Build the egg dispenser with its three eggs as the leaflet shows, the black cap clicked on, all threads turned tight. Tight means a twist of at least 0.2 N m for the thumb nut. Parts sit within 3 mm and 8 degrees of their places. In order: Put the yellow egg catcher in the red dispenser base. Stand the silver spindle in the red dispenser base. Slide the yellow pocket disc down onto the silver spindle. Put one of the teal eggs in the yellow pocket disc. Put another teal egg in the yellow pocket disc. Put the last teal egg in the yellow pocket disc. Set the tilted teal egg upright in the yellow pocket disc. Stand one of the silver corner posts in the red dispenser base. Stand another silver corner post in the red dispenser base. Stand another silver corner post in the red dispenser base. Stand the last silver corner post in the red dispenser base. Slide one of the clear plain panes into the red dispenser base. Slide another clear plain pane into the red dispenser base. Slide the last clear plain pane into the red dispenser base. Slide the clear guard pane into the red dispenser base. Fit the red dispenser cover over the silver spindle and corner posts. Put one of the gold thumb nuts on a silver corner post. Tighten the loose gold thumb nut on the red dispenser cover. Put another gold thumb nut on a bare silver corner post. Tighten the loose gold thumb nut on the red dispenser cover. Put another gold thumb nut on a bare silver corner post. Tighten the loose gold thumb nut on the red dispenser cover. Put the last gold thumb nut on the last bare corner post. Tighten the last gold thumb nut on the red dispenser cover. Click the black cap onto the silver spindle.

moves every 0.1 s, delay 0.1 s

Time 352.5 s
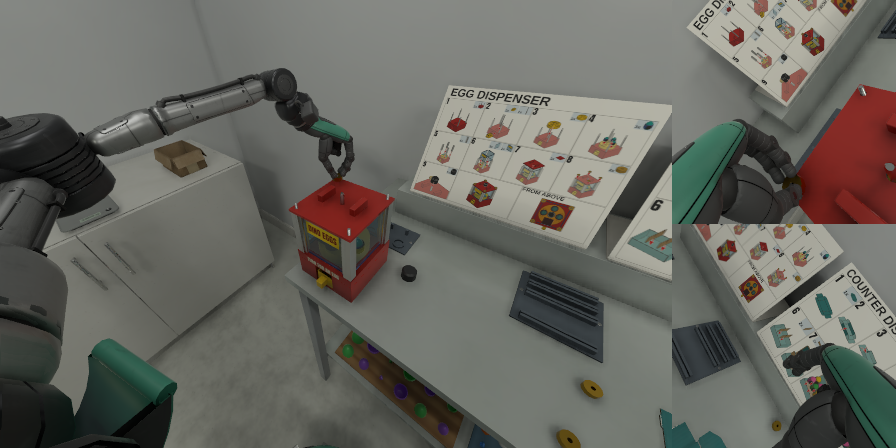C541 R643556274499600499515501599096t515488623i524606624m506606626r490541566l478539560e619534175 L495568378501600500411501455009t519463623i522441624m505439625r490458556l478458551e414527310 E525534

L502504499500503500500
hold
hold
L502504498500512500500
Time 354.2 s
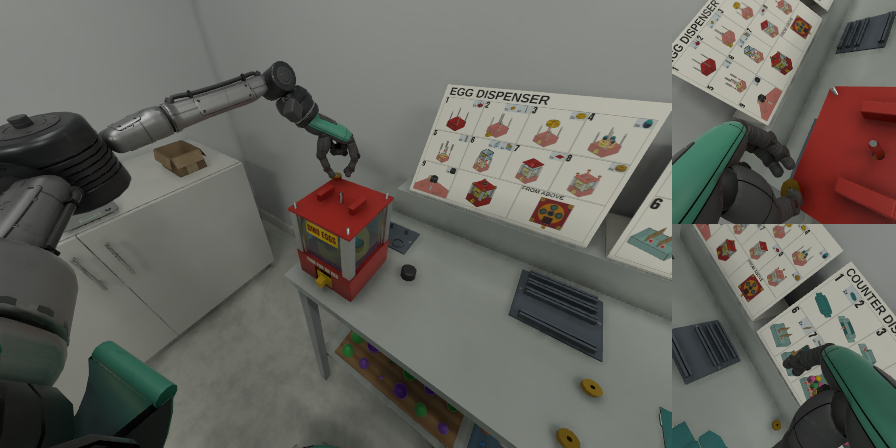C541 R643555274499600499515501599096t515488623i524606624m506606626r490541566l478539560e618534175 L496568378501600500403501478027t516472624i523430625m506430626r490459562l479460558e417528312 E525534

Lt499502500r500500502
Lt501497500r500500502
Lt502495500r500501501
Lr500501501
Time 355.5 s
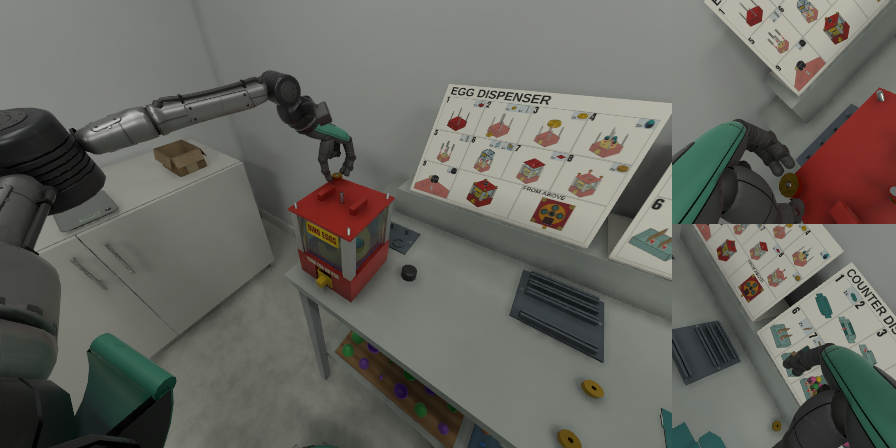C541 R643555274499600499515501599096t515488623i524606624m506606626r490541566l478539560e619534175 L495569378500600499428499430031t515476625i524430626m507430625r490460566l479461560e412525309 E525534

L501499500501456500500
L500499501501475501500
L500500500500492501500
hold
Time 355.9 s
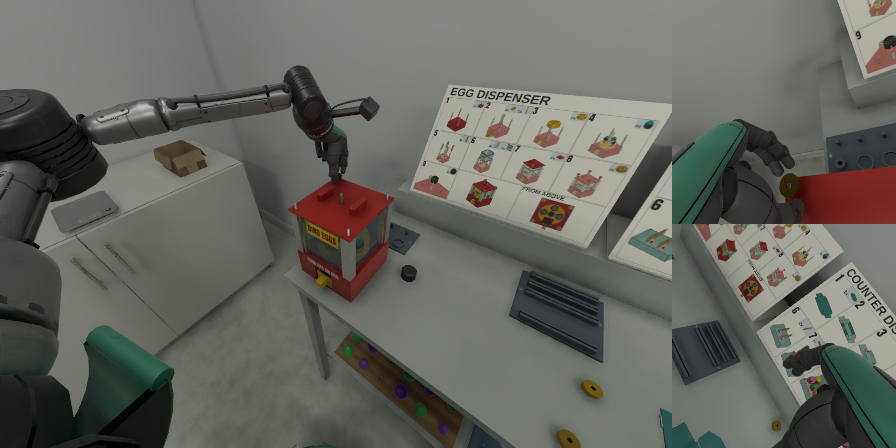C541 R643556274499600499515501599096t515488623i524606624m506606626r490541566l478539560e618534175 L495569378501600500478500402031t515476625i524430626m507430625r490460566l479461560e415521310 E525534

L500500500500500500500
hold
hold
hold
L499500499t500495500i500505500m500504500
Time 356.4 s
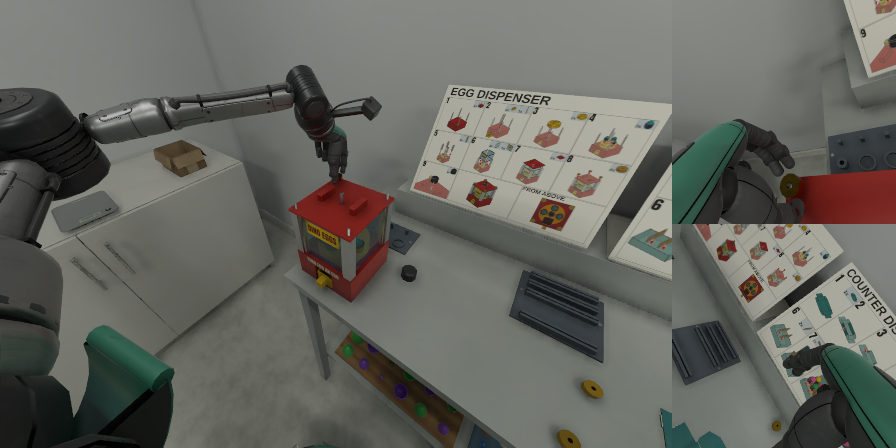C541 R643555274499600499515501599096t515488623i524606624m506606626r490541566l478539560e619534175 L495569378501600500479500402031t515476625i524430626m507430625r490460566l479461560e416521310 E525534

Lt500494500
Li500506500m500505500
Lt500495500i500506500m500505500
Lt500498500i500506500m500505500
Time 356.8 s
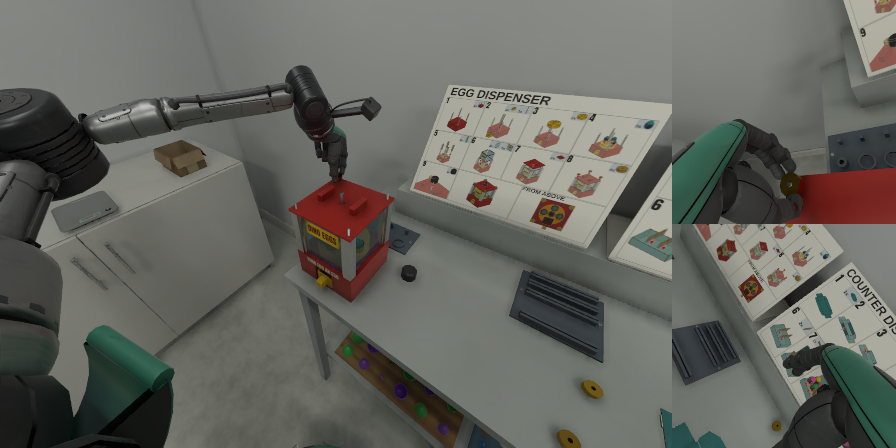C541 R643555274499600499515501599096t515488623i524606624m506606626r490541566l478539560e619534175 L495569378501600500479500402022t515472625i524435626m507434625r490460566l479461560e416521310 E525534

Lt501491497i499505498m500504498
Lt502478492i498510496m499509496r500500497l500500498
Lt504467486i497515494m499514493
Lt504468486i498516494r500500497l501500497
Lt504469486i498517493m499515493r500500497
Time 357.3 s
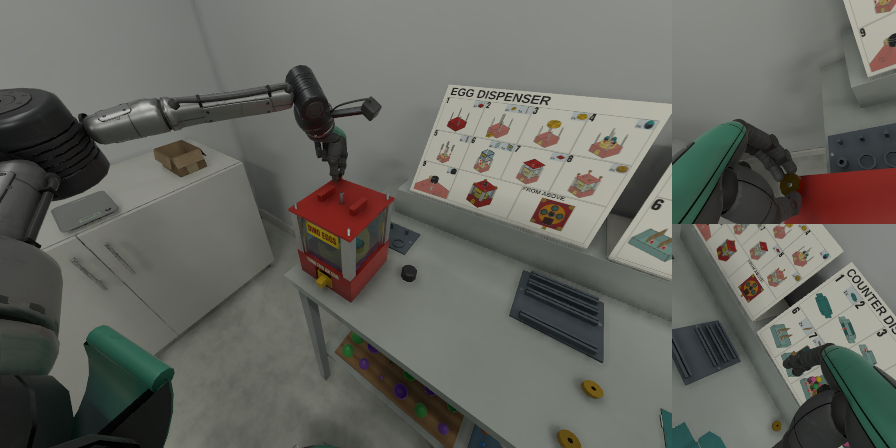C541 R643555274499600499515501599096t515488623i524606624m506606626r490541566l478539560e619534175 L495569378501600500479500402017t515468624i523437625m506437625r490460564l479460558e416521310 E525534

Lt503475488i498513495l501499498
L500503500r500500497l500500498
Ll500500498
L500503500500504501500r500499497l500500498
L500503500500514501500
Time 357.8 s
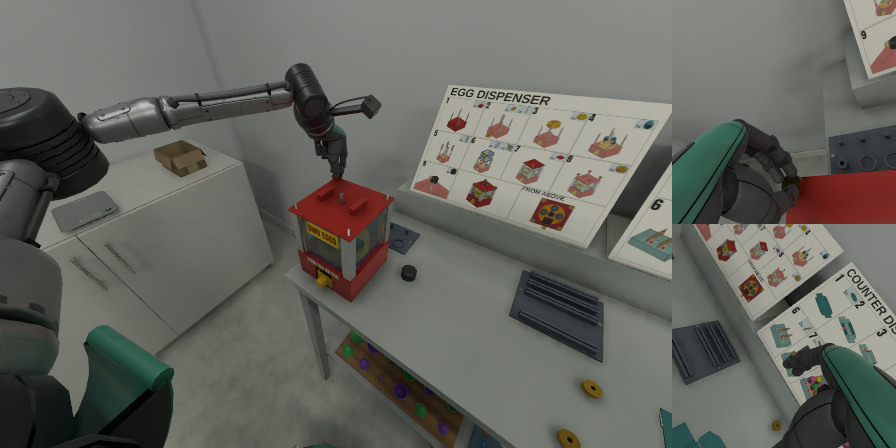C541 R643556274499600499515501599096t515488623i524606624m506606626r490541566l478539560e619534175 L495568378501600500479500402008t515462622i523441624m505438624r490460560l479460555e416521310 E525534

Re500501500 L500503500500522500500r500499498l500499498e491503496
L500503500500525500500
L501504500500526500500
L502504499500526500500t500474488r499499499l500499499
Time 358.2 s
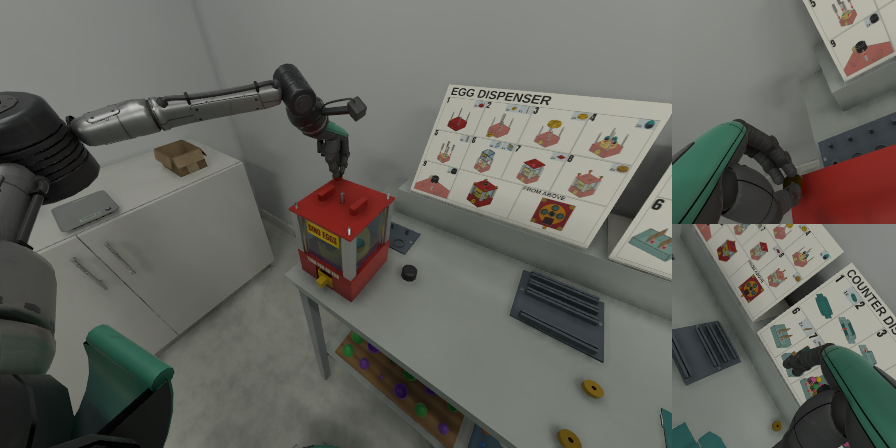C541 R643555274499600499515501599096t515488623i524606624m506606626r490541566l478539560e619534175 L495568378501600500455501411008t519463623i522440624m504440624r490459557l479459552e413522309 E525534

L502504499500526500500
L503504498500526501500
L503504498500523501500r500498499l500500499
L503504498500514500500
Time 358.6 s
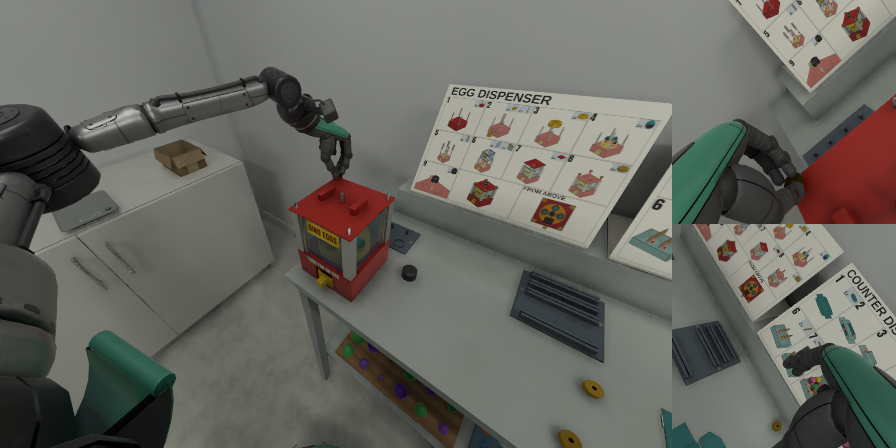C541 R643555274499600499515501599096t515488623i524606624m506606626r490541566l478539560e619534175 L495568379501600500426501433007t523463623i522440624m504441624r490458556l478458552e412525309 E525534

hold
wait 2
Lt497477489i499513495m501508495
Lt495488495i500505498m501502498r500502503l500500502
Lt492505501i501495501m501493501r500503507l501503505
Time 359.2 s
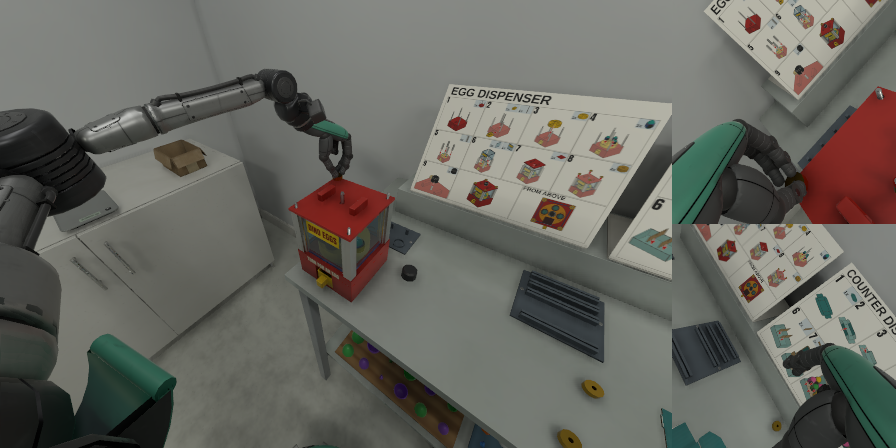C541 R643555274499600499515501599096t515488623i524606624m506606626r490541566l478539560e619534175 L495568379501600500419501441007t525463623i522440624m504442624r490456556l478458551e413526309 E525534

Lt491513502i502491501m501488502r500502506l501501506
Lt489515502i502489501m501488502l501501504
Lt492516502m501494501r500500502
Lt494513501i500498500r500500502l500500502
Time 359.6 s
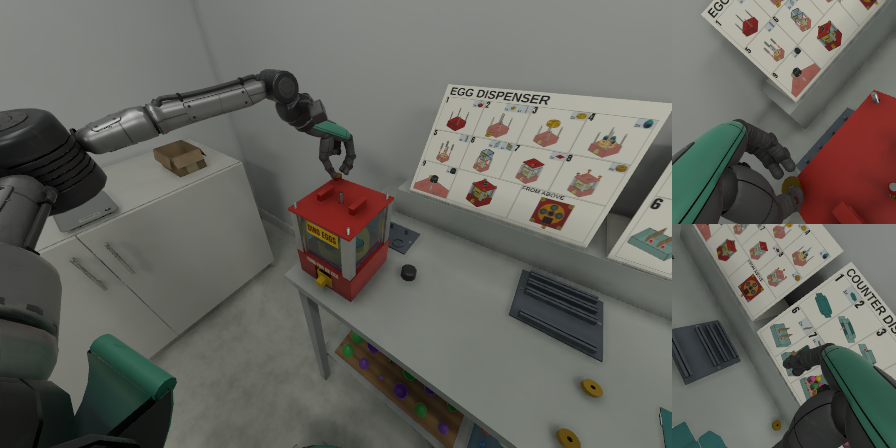C541 R643555274499600499515501599096t515488623i524606624m506606626r490541566l478539560e619534175 L495568378501600500419501442018t519466623i523434625m505433625r490459562l478460556e412526309 E525534

L499501500500500500500t499503500r500500502
Lt502498500r500500502l500500502
Lt502496500
Lt502497500r500501501
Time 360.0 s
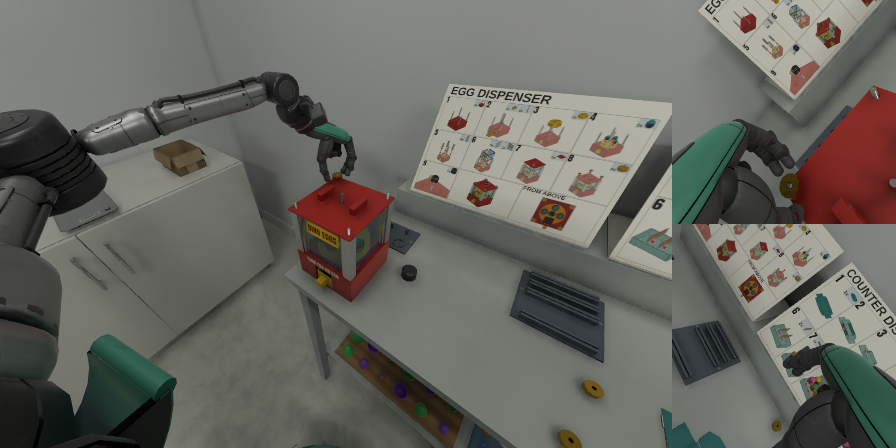C541 R643555274499600499515501599096t515488623i524606624m506606626r490541566l478539560e619534175 L495569378501600500419501442035t513480625i524430625m506430625r490459565l478460558e412526309 E525534

Lr500501501l501501501
hold
L500496500
L500486500
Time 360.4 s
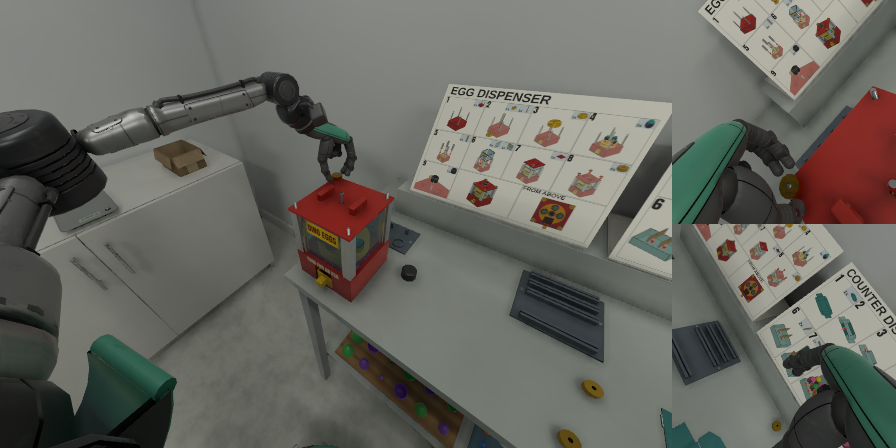C541 R643555274499600499515501599096t515488623i524606624m506606626r490541566l478539560e619534175 L495569378501600500419501442032t515477625i524430625m506430625r490460566l479461560e412526309 E525534

L500473500t500503500i500496500m500496500e502488500
L500461499
L504457494t500503500
L514465481
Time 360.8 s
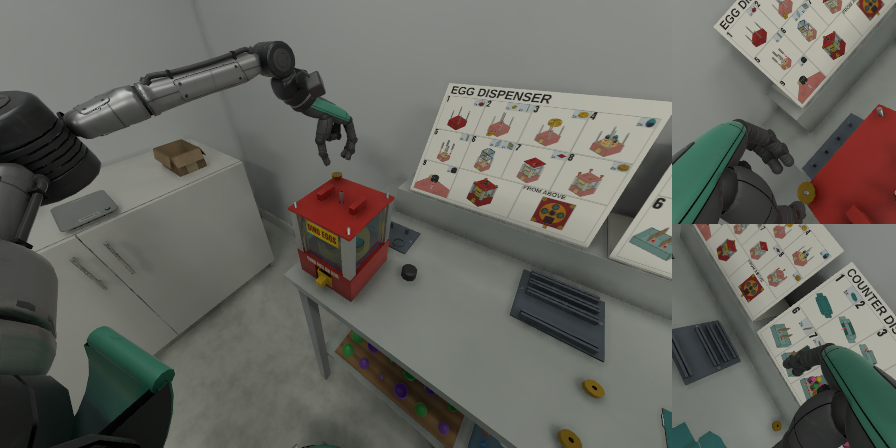C541 R643555274499600499515501599096t515488623i524606624m506606626r490541566l478539560e619534175 L495556378501600500419501442038t515479625i524427625m506426625r490460566l479461560e413522309 E525534

L524481468
L529502461
L530517459e501498500
L530524459499499500500e504496501
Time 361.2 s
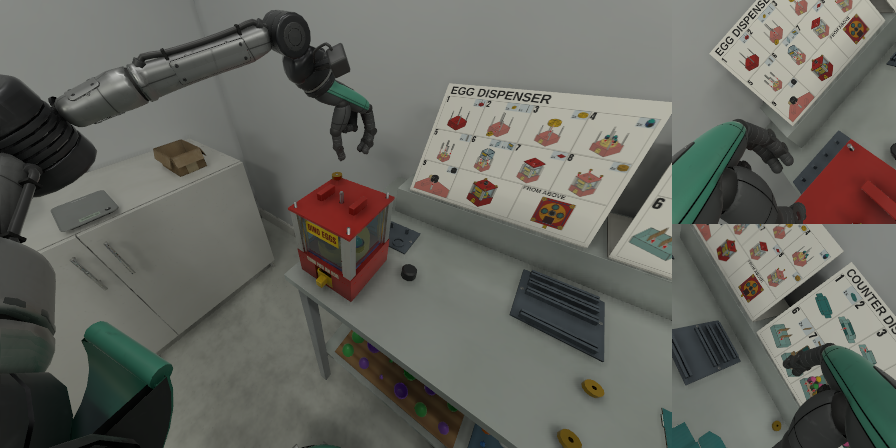C541 R643555274499600499515501599096t515488623i524606624m506606626r490541566l478539560e619534175 L506551364500600500419501442039t515480625i524426625m506426625r490460566l479461560e414519309 E525534

L530524459
L531524458
L531524457
L531524458500500500500
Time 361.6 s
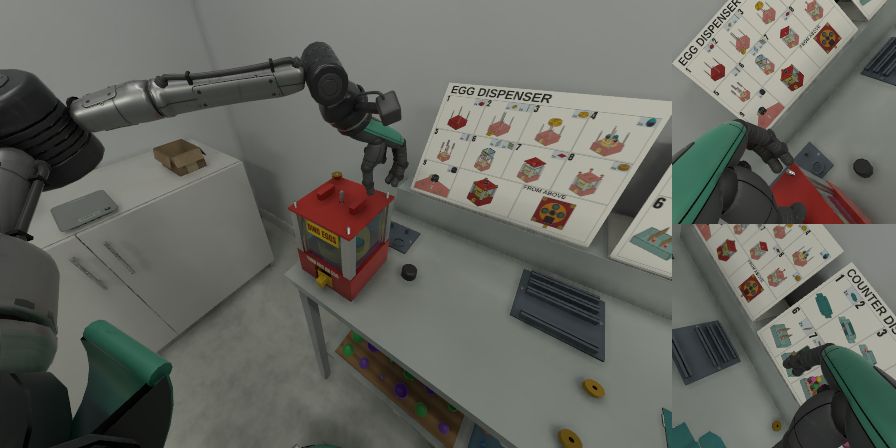C541 R643555274499600499515501599096t515488623i524606624m506606626r490541566l478539560e619534175 L519561347500600500419500441039t515480625i524426625m506426625r490460566l479461560e417518310 E525534

L531524458
L531523458e527497509
L531524458e531497509
L531523458e534498509
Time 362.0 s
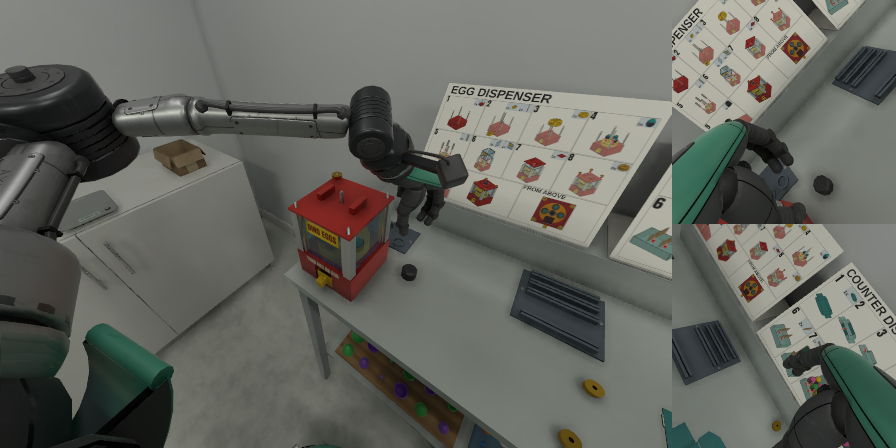C541 R643555274499600499515501599096t515488623i524606624m506606626r490541566l478539560e619534175 L532572329500600500419500441039t515480625i524426625m506426625r490460566l479461560e426517314 E525534

L530524458e539500508
L531523458500499500500
L530525458
L531522458
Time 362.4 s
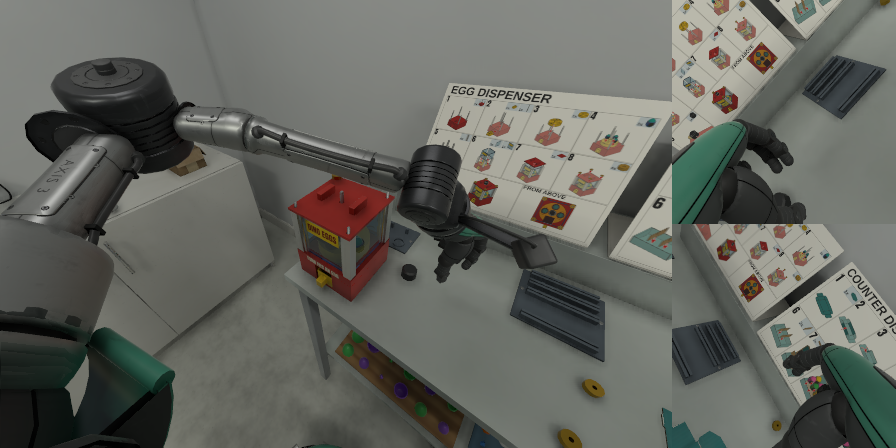C541 R643555274499600499515502599096t515488623i524606624m506606626r490541566l478539560e619534175 L546582312499600500420500440039t515480625i524426625m506426625r490460566l479461560e442517317 E525534

L531523458500500499500e549508498
L531523458e549510495
L530523458e550513491
L530524458e550515487
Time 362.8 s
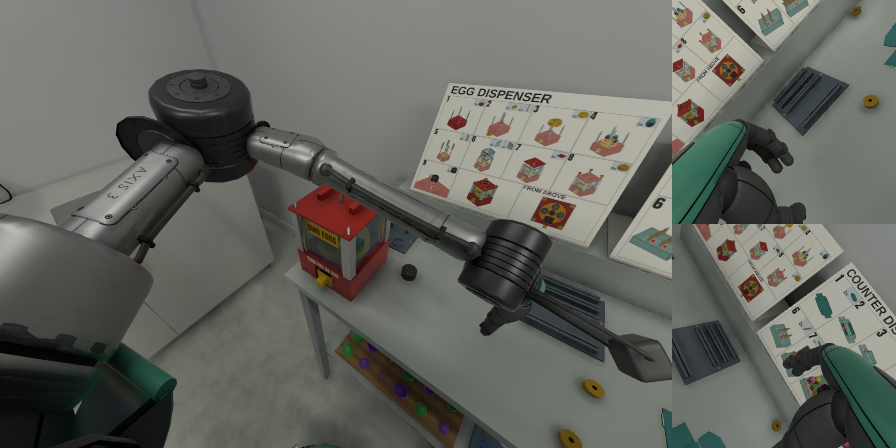C541 R643555274499600499515501599096t515488623i524606624m506606626r490541566l478539560e619534175 L559592294500600500420500440039t515480625i524426625m506426625r490460566l479461560e463521317 E525534

L530523458500499500500e548516484
L530523458e547519480
L530523459e541531479
L528521462500500499500e532544480
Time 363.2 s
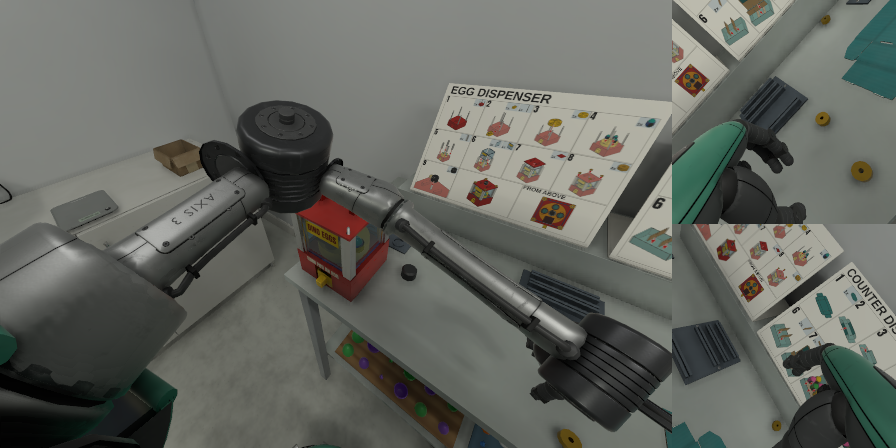C541 R643555274499600499515502599096t515488623i524606624m506606626r490541566l478539560e619534175 L573602277499600500421499439039t515480625i524426625m506426625r490460566l479461560e484528311 E525534

L522519469e523547481
L514517481e512539486
L506512492e503526492
L501507497e500513497
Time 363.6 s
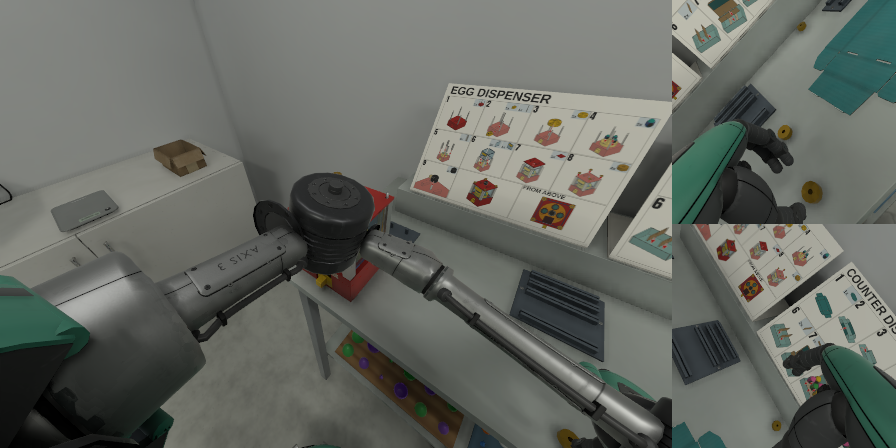C541 R643555274499600499515501599096t515488623i524606624m506606626r490541566l478539560e618534175 L581610266500600500421499439039t515480625i524426625m506426625r490460566l479461560e494545303 E525534

Le499504500
hold
hold
L500505499
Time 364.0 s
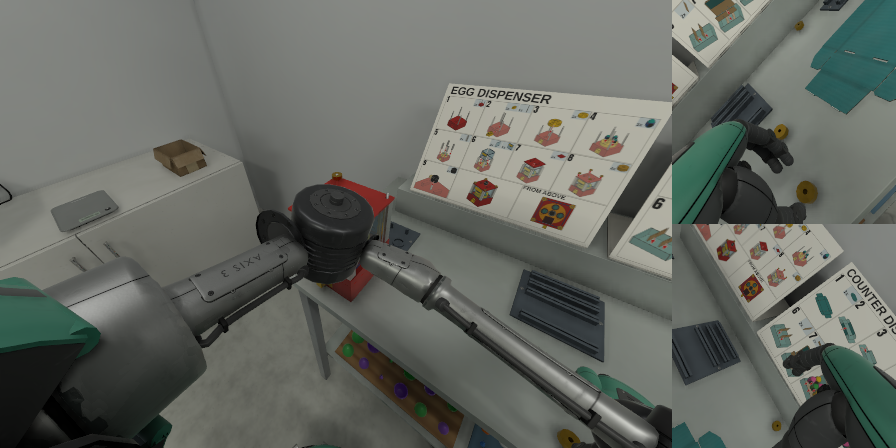C541 R643555274499600499515501599096t515488623i524606624m506606626r490541566l478539560e619534175 L581612266500600500421500439039t515480625i524426625m506426625r490460566l479461560e494549302 E525534

L499511498e499514497
L499516498e496522496
L499517499e495524495
L499515500e496520495
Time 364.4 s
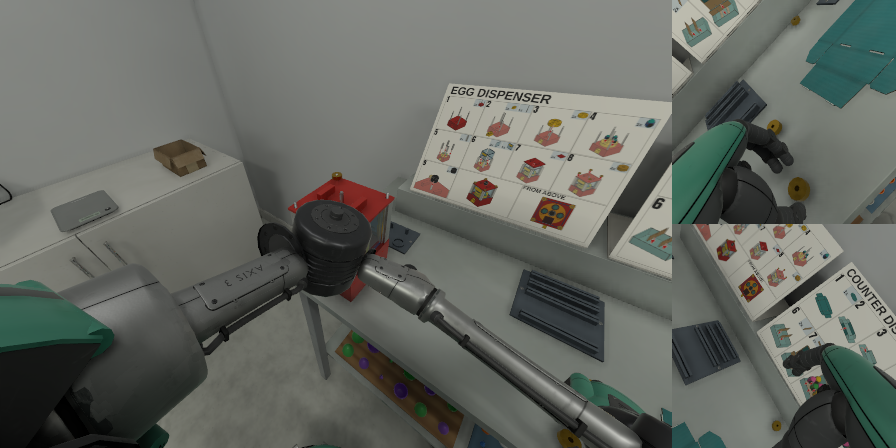C541 R643555274499600499515501599096t515488623i524606624m506606626r490541566l478539560e619534175 L581617265500600500421500439039t515480625i524426625m506426625r490460566l479461560e494554301 E525534

L499512500e497516496
L500506500
hold
hold
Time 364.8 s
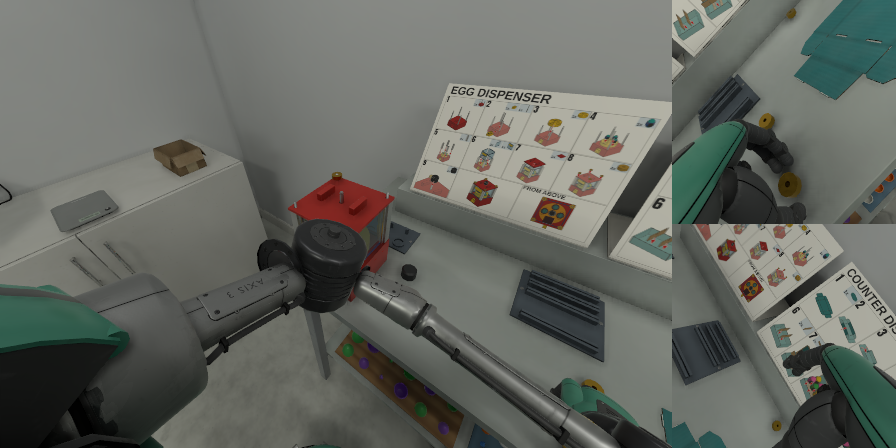C541 R643555274499600499515501599096t515488623i524606624m506606626r490541566l478539560e619534175 L581621265500600500421500439039t515480625i524426625m506426625r490460566l479461560e492560300 E525534

Lt500496500i500503500m500503500
Lt500494500i500505500m500505500
Lt500494500m500505500
Lt500495500i500505500m500505500
Lt500495500i500505500m500505500
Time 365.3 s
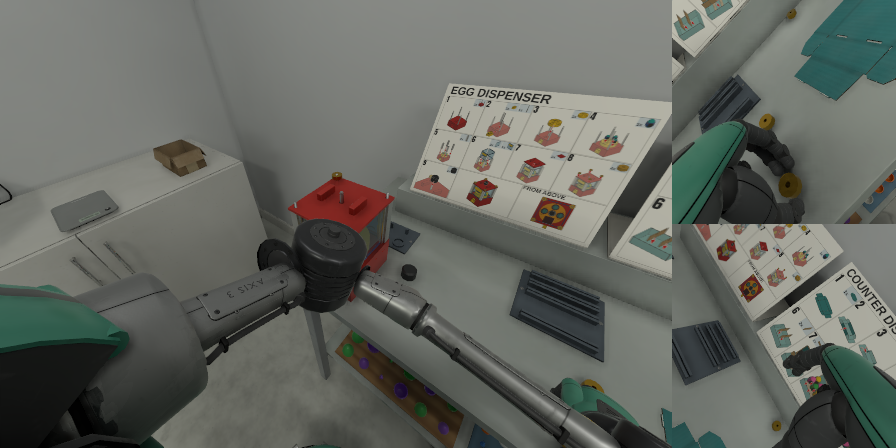C541 R643555274499600499515501599096t515488623i524606624m506606626r490541566l478539560e619534175 L581621265500600500421500439030t515475625i524430625m506430625r490460566l479461560e492560300 E525534

Lt500495500i500505500m500505500
Lt500495500i500505500m500505500
Lt500501500i500505500m500501500
Lt500497499i500501500m500502499
